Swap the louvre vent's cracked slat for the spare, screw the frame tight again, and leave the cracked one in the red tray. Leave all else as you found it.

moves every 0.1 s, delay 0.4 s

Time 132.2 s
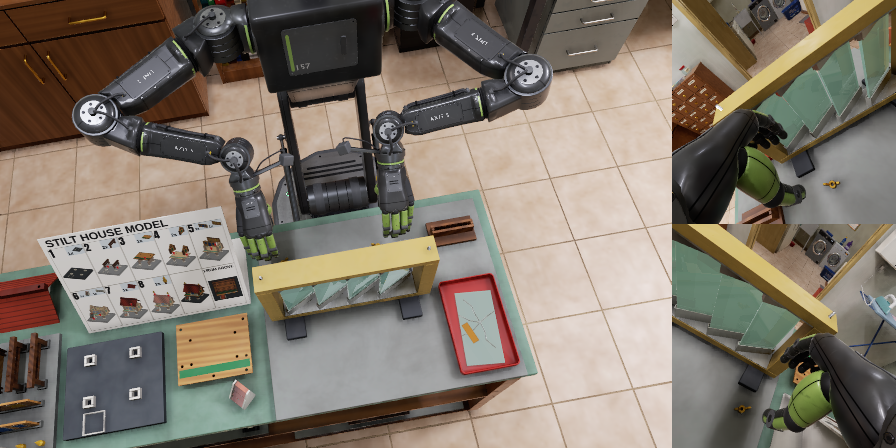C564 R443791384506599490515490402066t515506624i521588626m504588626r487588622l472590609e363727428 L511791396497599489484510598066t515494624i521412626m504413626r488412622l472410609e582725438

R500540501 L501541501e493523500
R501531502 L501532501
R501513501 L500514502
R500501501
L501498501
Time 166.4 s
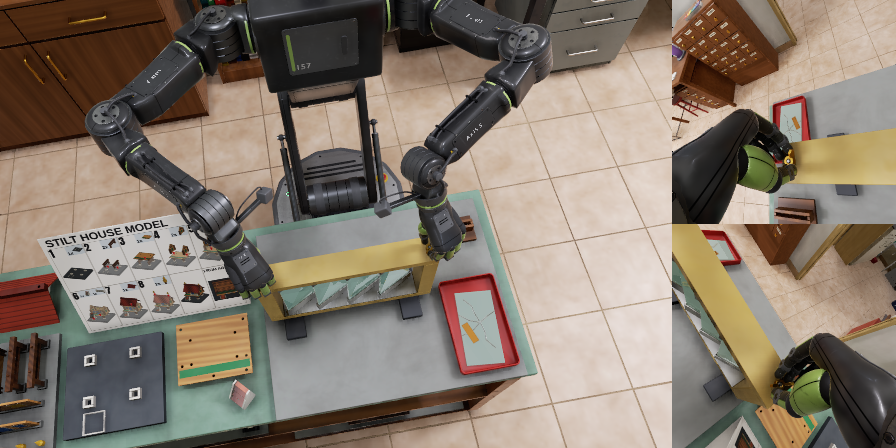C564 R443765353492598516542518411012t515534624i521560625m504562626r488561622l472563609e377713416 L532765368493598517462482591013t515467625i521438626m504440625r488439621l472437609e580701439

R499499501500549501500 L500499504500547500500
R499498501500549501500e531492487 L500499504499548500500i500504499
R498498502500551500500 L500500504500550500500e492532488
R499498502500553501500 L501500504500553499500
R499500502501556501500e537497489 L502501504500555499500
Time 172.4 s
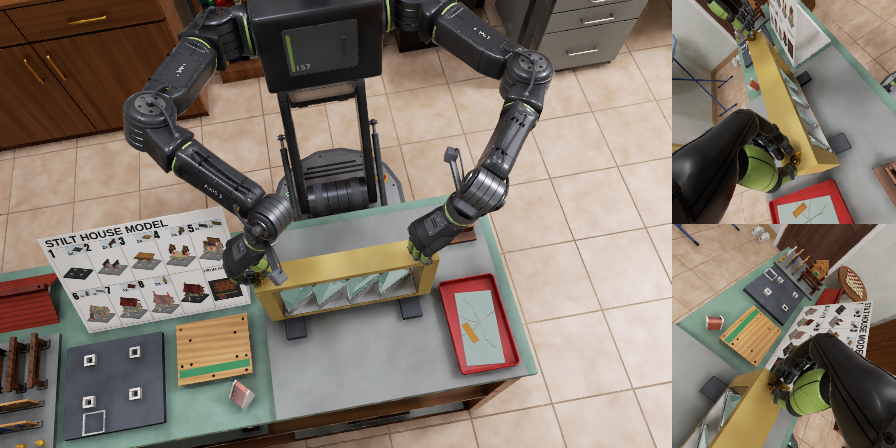C564 R443761352516599506407517466012t515533625i521560626m504560625r488561622l472563609e399699408 L533762369517598506592482534012t515467625i521440626m504440625r488439621l472437609e583716439

R501499501500450499500 L500500499500450500500
R501499502500449499500e477511510 L500499499500449501500
R501500503500449499500 L500498500500448501500
R502499503500449499500 L501498501500449500500e480489485
R501499503500449499500 L502499501500450500500
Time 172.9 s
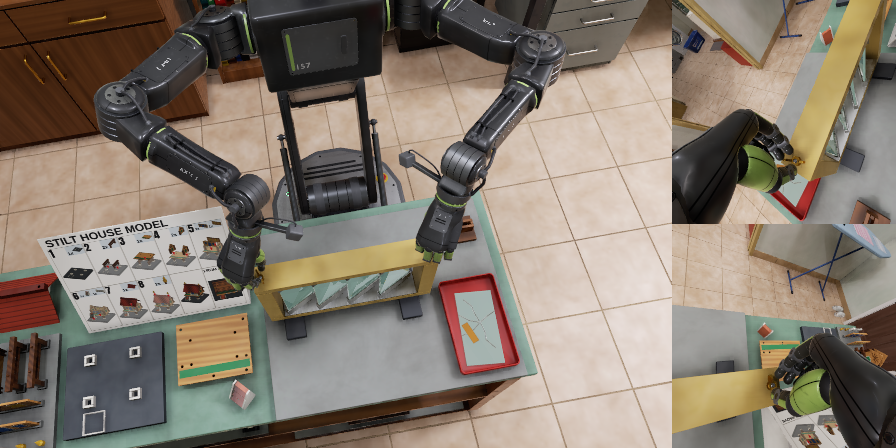C564 R443760352506598516464517408012t515533625i521560626m504560625r488561622l472563609e386699413 L532760369507598517536482592012t515467625i521440626m504440625r488439621l472437609e586710442

R501499503500450498500 L502499501500450500500e474492482
R501499503499450498500e504522493 L502500501501449500500
R501499504499448499500e512533487 L502499502501447500500
R500501504500445500500e521531484 L502500503500445500500
R499503504500443499500 L501502504500444500500e468498484
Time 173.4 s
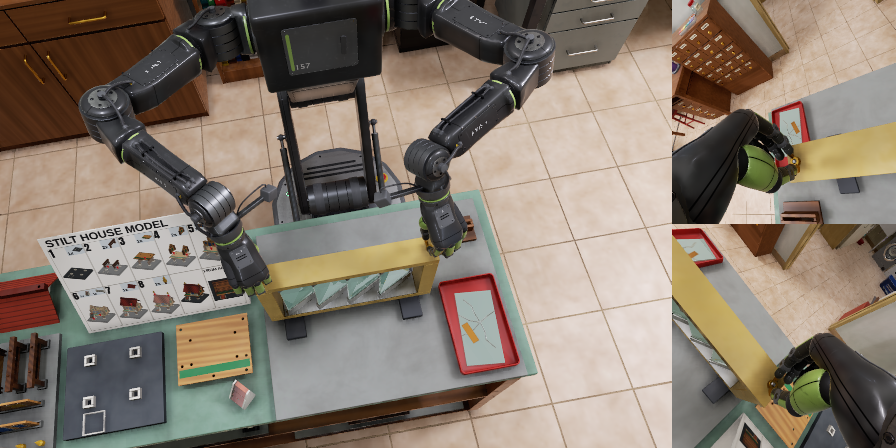C564 R443760353489598514562518424012t515533625i521560626m504560625r488561622l472563609e377708416 L532760368489598513438482576012t515467625i521440626m504440625r488439621l472437609e576703435

R499506504500442499500 L501507505501445501500e467493487
R499511504499444499500 L501511504500451501500e471495489
R500513504499467500500 L501511502e483500493
R500507501500512501500 L500507500500516500500e501499501
R500500500500545502500 L498501500500546500500e515494508
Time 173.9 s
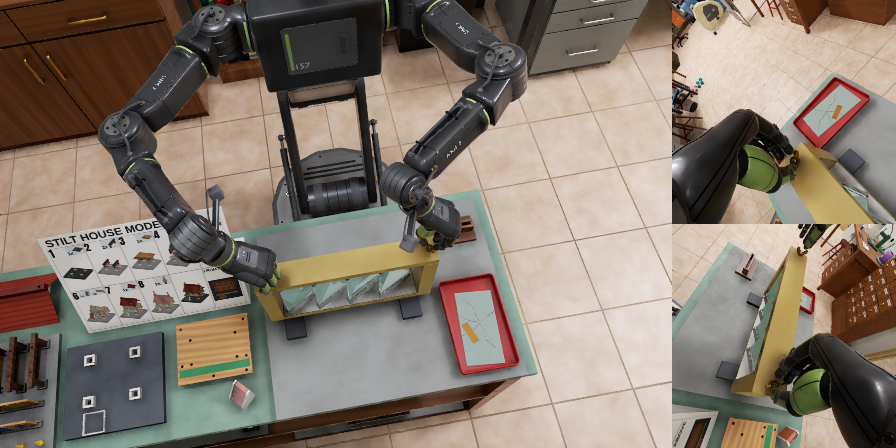C564 R443762354483599498598517512012t515533625i521560626m504560625r488561622l472563609e388720409 L533762368483598498402482487012t515467625i521440626m504440625r488439621l472437609e560701427

R500498500500556501500 L498498501500555500500
R501498500499556500500 L498498501499554500500
R501499498499554501500e479492513 L498499499499552500500
R500499497500553501500m500497499 L498499499500551500500i500504499
R499499497500552500500m500496499 L498499500500550500500i500505498
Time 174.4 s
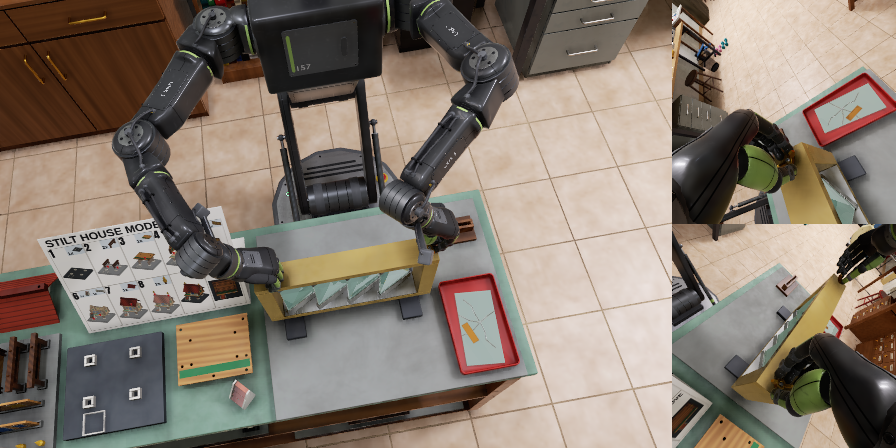C564 R443766354482598499598518510012t515533625i521560626m504562626r488561622l472563609e383721411 L533766368482598500402482497013t515467625i521438626m504440625r488439621l472437609e563698429

R498499498499551500500 L498500501499549500500
R498498499499551501500m500496499e503487499 L497499502499549500500
R497498499500552501500e510483495 L497498503500550500500i499504499
R498498500500551500500 L498498503500549500500
R498499500500550501500m499496499 L499499503499548500500e512513507
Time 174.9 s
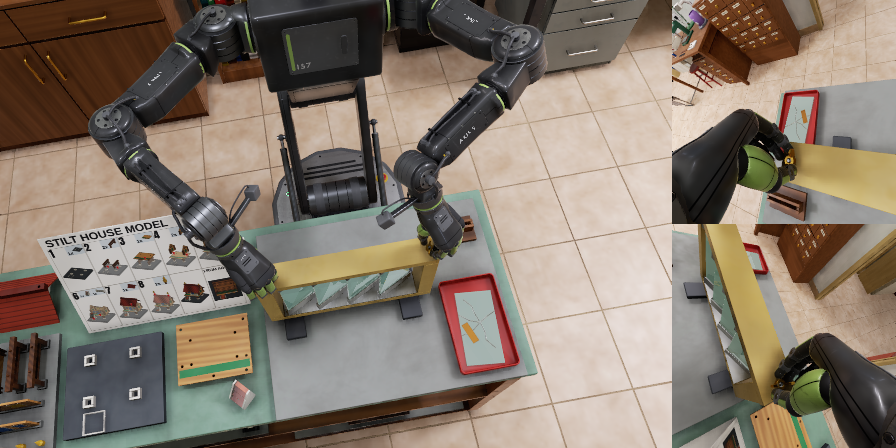C564 R444766353489598514562518423013t515533625i521560626m504562626r488561622l472563609e376717416 L532766368490598515443482580013t515467625i521438626m504440625r488439621l472437609e578700437

R498499501500549501500m499496498 L499499503499548500500
R498499501500549501500 L500499503500547499500
R498499502500549501500e529497486 L500500504500547499500i501504499e498527493
R499498502500550501500m501497499 L500500504500549500500i501505499e494536489
R499498502500553501500 L501500505501552500500e485530483
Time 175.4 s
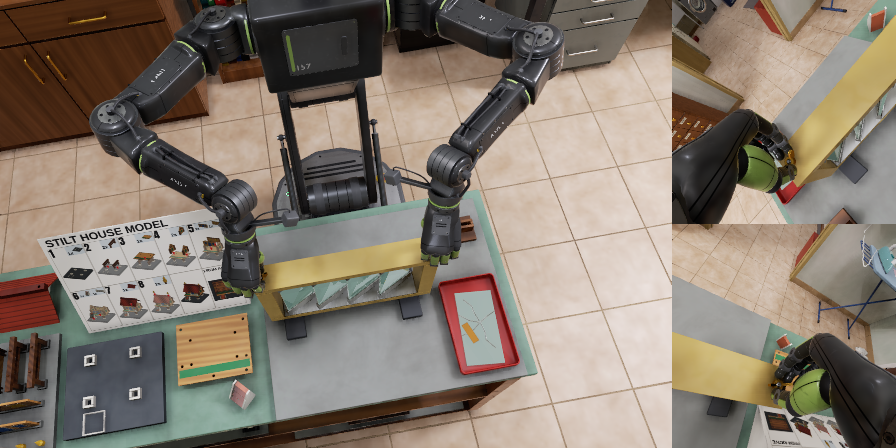C564 R443766352505598517473518405012t515533625i521560626m504561626r488561622l472563609e384711411 L532766369505598517530482594012t515467625i520439625m504440625r488439621l472437609e586706443

R500499503500555501500t501501499m501498499e536492490 L502500504501555499500e477516480
R500500503500557501500e540482492 L502500504500557499500e471507477
R500494501500532500500e525479498 L502495502499531500500
R501487500500485499500t502502500e499481504 L501488501500484500500
R502484501500453499500e479485509 L501485500500453500500
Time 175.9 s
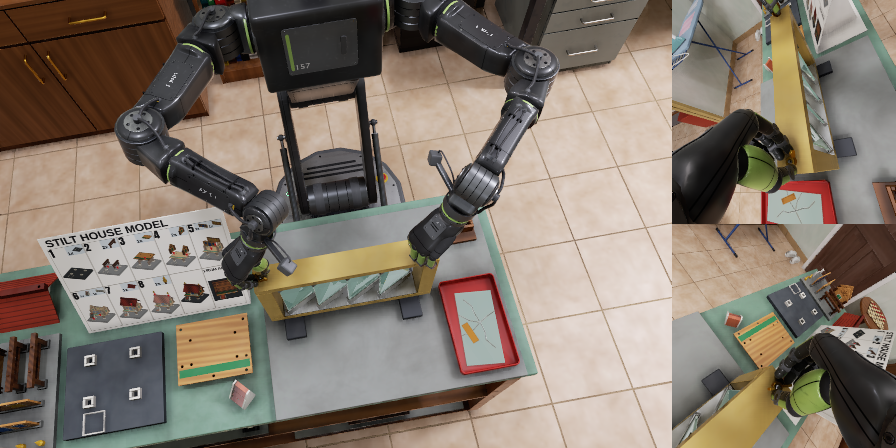C564 R442766352516598506407517469012t514532625i521560626m504560625r488561622l472563609e400709405 L532766369517598506593482531012t515467625i521440626m504440625r488439621l472437609e581719436

R501488502499445499500t501501500m499500500e472491510 L500487501499445500500
R501493501499446499500m500502501e470501510 L499492500499446500500i500498500
R501497500500449499500t499499500m500502501 L498496498499449501500i500497501
R501500500500451499500 L498499498500450501500i500497501
R501500500500450499500 L499499498500450501500
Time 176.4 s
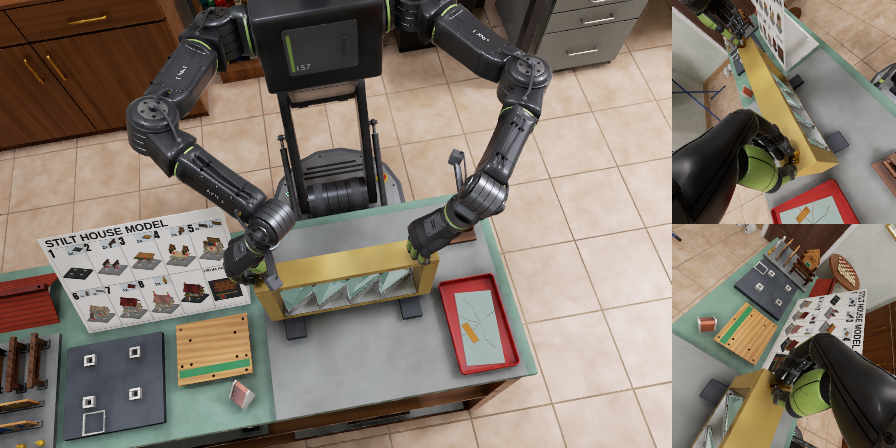C564 R443761352516598507409517464010t516534624i521560626m504558624r488561622l472563609e397699408 L533762369517598507591482537010t515467625i521443625m504440625r488439621l472437609e584716439

R501499502500449499500e476507511 L500499499500449500500i500499500
R501499503499449499500 L500498501500449500500
R501499503499449499500 L501498501499449500500
R501500503500449499500 L501499500500449500500e480490485
R501499503500450499500 L501499500500449500500
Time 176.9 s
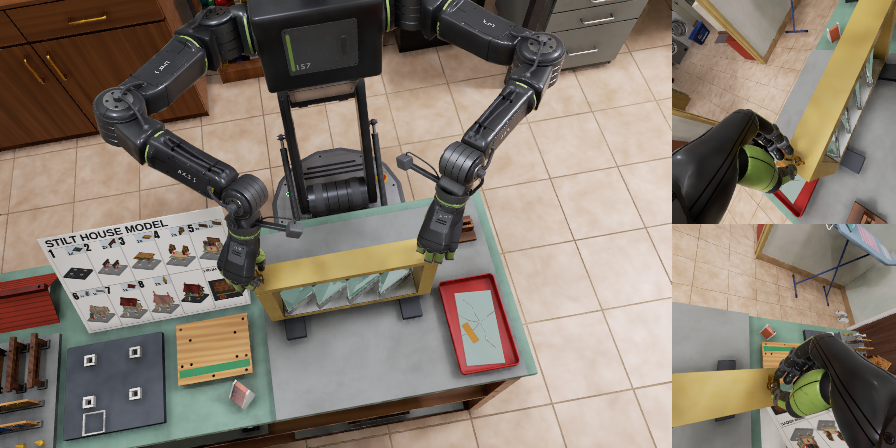C564 R443761352504598517478518404012t515533624i521560626m504560625r488561622l472563609e382703414 L532761369504598518522482596012t515467625i521440625m504440625r488439621l472437609e585709442

R501499503500450499500 L502499501500450500500
R501499503500450499500 L502499502501450500500e473495483
R501499504500449499500e515528487 L502499503501449501500
R500500504499446499500e522528484 L502500503500447500500e470500483
R499503505500443499500 L501502504501444500500e466494484
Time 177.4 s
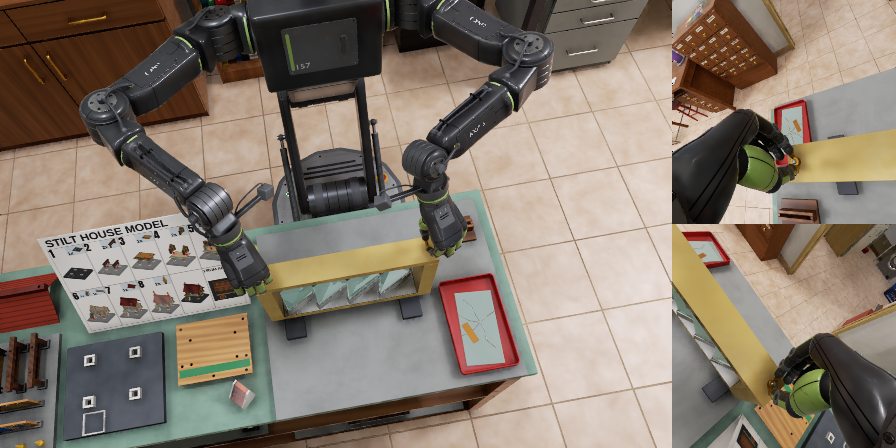C564 R443761353488598513566518427012t515533624i521560626m504560625r488561622l472563609e377710416 L532761368488599513433483573012t515467625i521440625m504440625r488439621l472437609e575705434

R500506504500443499500 L501506504500446500500e467488488
R500513504499445500500 L501512503500453500500e473497490
R499513503499467500500 L500512502500481501500e484496495
R500506501500501500500 L499506500500521500500e500491503
R499499501500523501500 L499499500499546500500e514490508
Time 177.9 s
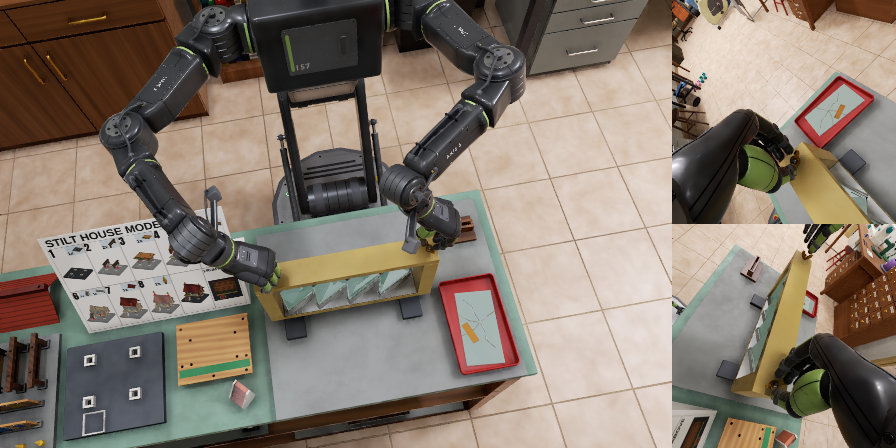C564 R443762354483599498597517517012t515533624i521560626m504560625r488561622l472563609e389720408 L533761368483598497403483483012t515467625i521440625m504440625r488439621l472437609e560701426

R500497501500529501500 L499498501500552500500
R501498500500530501500 L499499500500552500500
R501500499500530500500 L498500499500552500500
R500500500500529500500 L498500500500553500500i500504499
R500499500500529500500 L497499501499552500500
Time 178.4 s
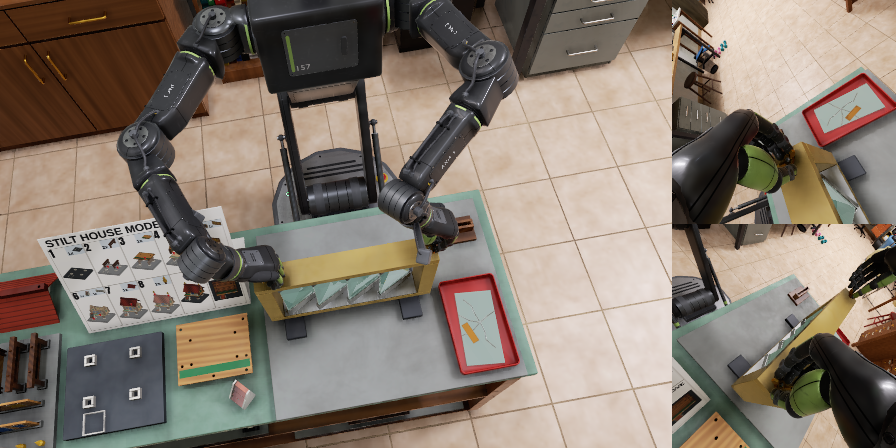C564 R442766354484599494593517533013t515533624i521560626m504561626r488561622l472563609e388721408 L533766368482598500402482498013t515467625i521438626m504440625r488439621l472437609e562697429

R499499500499529500500 L497499501499552500500i500504499e526507516
R499499500499529501500m500498499 L498499502500552500500
R499499499500529501500 L498499502500551500500e521510514
R498499499500529500500m499497499 L498499503500550500500i500504499
R498499500500522500500 L499499502499539500500
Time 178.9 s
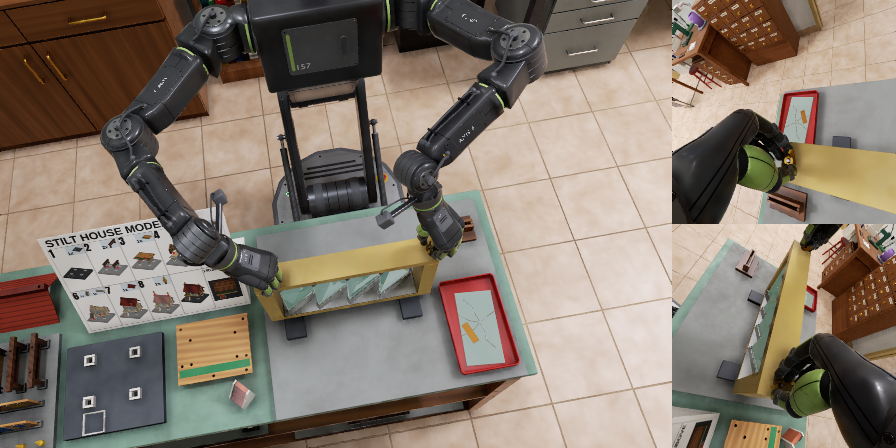C564 R443766354484599504596517479013t515533624i521560626m504562626r488561622l472563609e380721413 L532766368490598515444482581013t515467625i521438626m504440625r488439621l472437609e577699438

R498499501500510500500m500497499 L499499502499519500500
Rm500497499 Li499504499
R498499501
Rm500496499
L500499502i500504499
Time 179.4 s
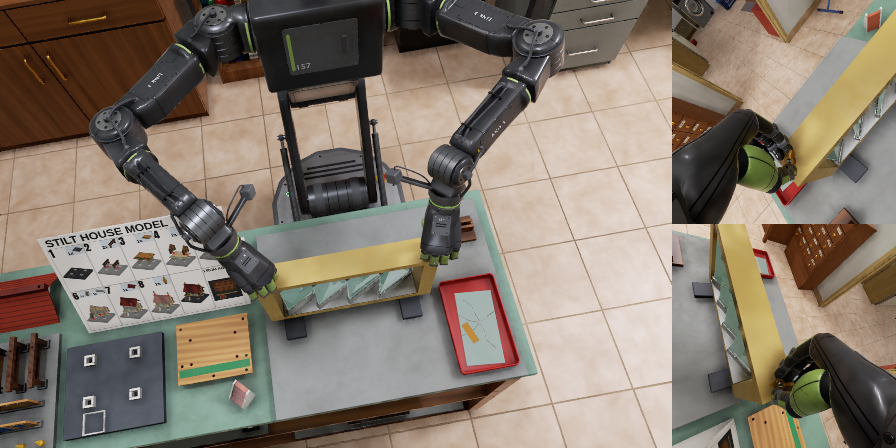C564 R444766354487599511577517438013t515533624i521560626m503561625r488561622l472563609e376719415 L532766368504598517522483596012t515467625i521439626m504440625r488439621l472437609e585704443

hold
hold
R498500500500519501500t501504499i500497499m500497499r500494499l500493500e501492500 L500500503500519500500t501496499m500501500r500507500l500506500
R498502500500539501500t502516495i499491497m501495498 L500502503500539499500t502486495i500508497m500504498e502515498
R498501500500546501500t503529487i499485494m501492496e503493498 L500501503500545499500t503476490i500514495m500506497r500505500
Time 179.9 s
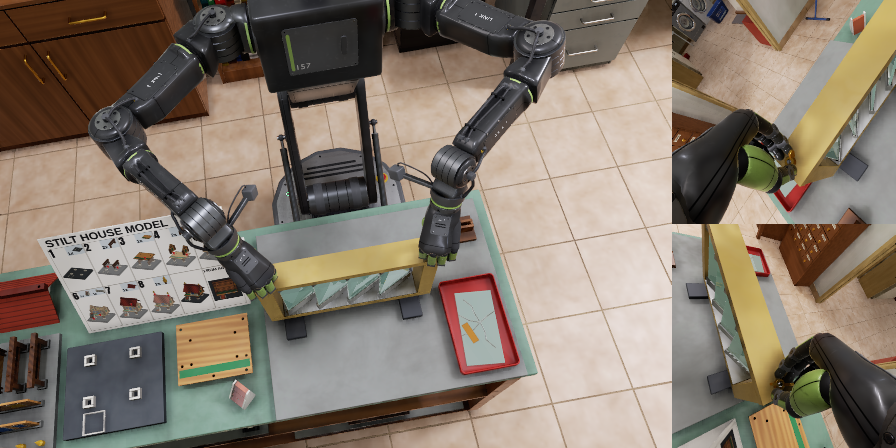C564 R443766353487599511577517438012t515533624i521560626m504561626r488561622l472563609e376719415 L532766369504598517523483596012t515467625i520439626m504440625r488439621l472437609e585704443

R498500500500546501500t504534482i499481491m501489495 L500499503500546500500t503473487i500517493m500507497
R498502500500546501500t504525487i499483492m500489495 L500501503501546500500t503478489i499517493m500506498
R498501499500545501500i498485493m500488494r500499500 L500501502501544500500t502480489i499515493
R497501499501543501500t505522489i497489495m500488495e521494488 L500501502500543500500t502483491i499513494m501505498
R496501500501542501500t506517492i498491497m500490496 L501502502500542500500t501489494i500510496m501503498e479507482
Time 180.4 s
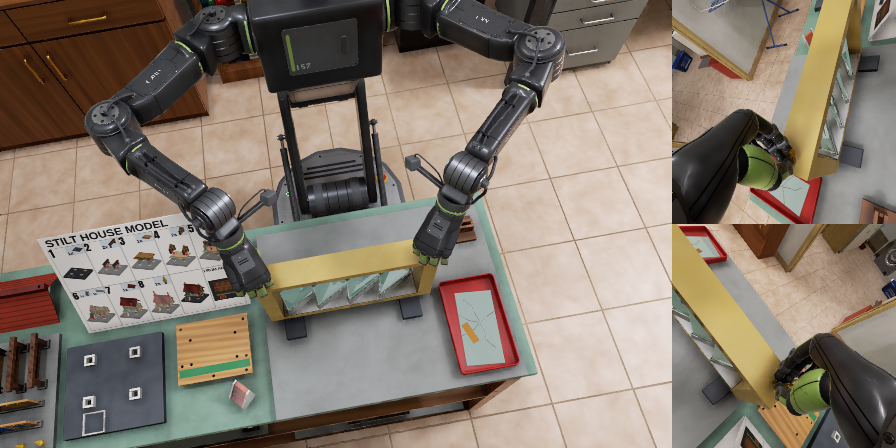C564 R443766353495599516534517407000t514543621i521555624m505559625r488555621l472556609e377715415 L532766369513598512569482570000t517454620i521443625m504444623r488445622l472443609e585710441

R496501500501541502500t505515494i499493498m500494498 L501502503500541499500t500494497i500508497m501501499
R496503501501540502500t503507497i500496498m500497498 L501501503500540499500t499497499i500506498
R497503502501538502500t503503499i500499499m501498499 L501502503501538499500t498499499m500499500
R497503503501534501500t503500500i500501500m500499499 L502502503501533499500t499498499m500499500
R498503503501520501500t503500500 L502502502501520499500t499495498
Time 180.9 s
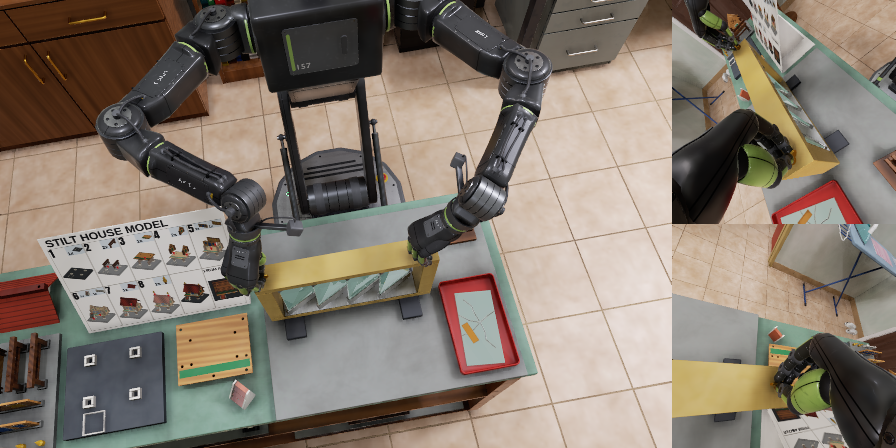C564 R444765352509599515456517412000t513546620i520553623m504557625r488554621l472556609e387713410 L533766369517599499599483498000t518453620i521442625m504444624r488446622l472443609e576715433

R500503503501507501500t504505498i500499500m500497499 L503502502t499488495i499511496m500502499
Rt505511496i500496499m500495499 Lt499484493i499513495m500504499
Rt505515494i500494498m500494498 L503502502500501499500
Rt505515494 Li500514495r500501500l500501500
Rt505514495i500495498m500493497r500498500l500498500 Lt499487494i500513496l500502500
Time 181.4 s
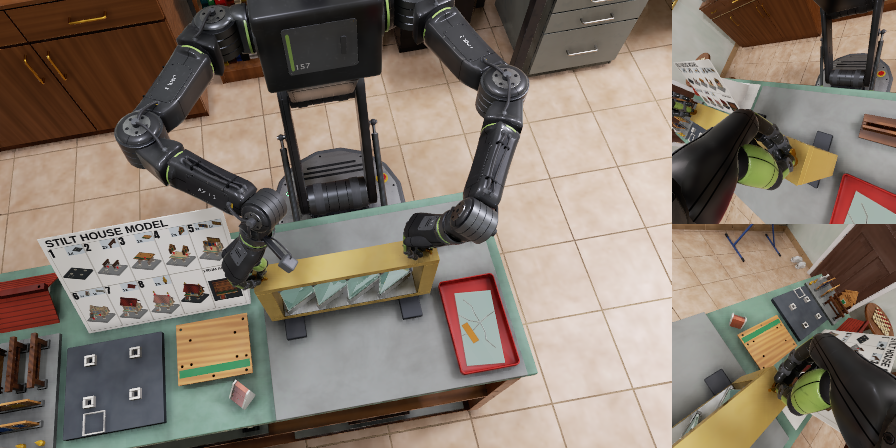C564 R443765352515599508417517447000t512542622i520553623m504559625r488554621l472556609e394713407 L532766369514599491583483447000t519455621i521441625m504444623r488446622l472443609e568717428

R500503502501498500500t505512495 L502502502500497499500t499491496i500509497l500501500
R500502502501487500500t504506498i500501500m500497499r500502501l500502500e495497502 L502502502500487499500t500497499i500503499e508498505
R501502502501476500500t503493502i500509502m500503500r500510501l500509500 L502501502501476499500t500501500i500499500m500498500r500498500l500497500
R501499502501470500500t502485503i500514502m500507500r500509500l500512500 L501498501501470499500t500504500i500497500m500496500r500496500l500495500
R501495502500468500500t502483503m500508500r500509500l500510500 L500494501500468500500t501506501i500495500m500494501r500494500l500493500
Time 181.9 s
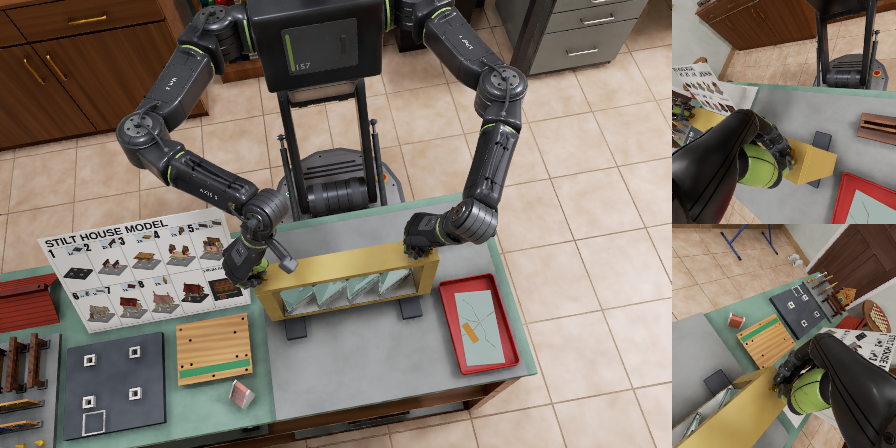C564 R443765352515599508417517447000t512544621i521551623m504559625r488553621l472555609e394713407 L532766369514599490583483447000t518454621i520441625m504447623r488446622l472444609e568717428

R502488502500471500500t501484502r500507500l500506500 L500487501500471500500t499515502i501492500m500491502r500490500l501492500e515491511
R501480503499473500500t500494500 L500480501500473501500t498513503i501496500m500492502r500491500l500492500e512487510
R498477504494465501500t500499500i500501500r500502500 L502476498498465506500t498510502m500494501e519489516
R496478504490459501500t500502500 L503477496497458510500t499505501m500497501r500497500e525493523
R497485504492472501500 L503486498498472508500e517496517
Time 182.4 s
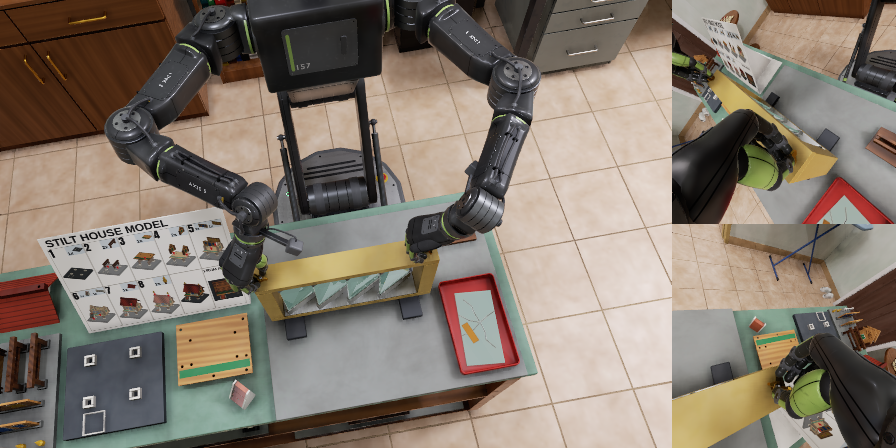C564 R443764352509599515449517415021t515529624i521565625m504565625r488564622l472567609e386712410 L533764369517598498598483490004t518459621i520437625m504442623r488441621l473438609e577714434

R499494502497490500500 L501495501499490503500e505498505
L500499500t499501500m500499500e500501500
R500501499500500500500
hold
R498498504500500499500t500494500i500507500m500506500r500507500l500507500 L501499504500499501500t500507500i500493500m500494500r500494500l500493500
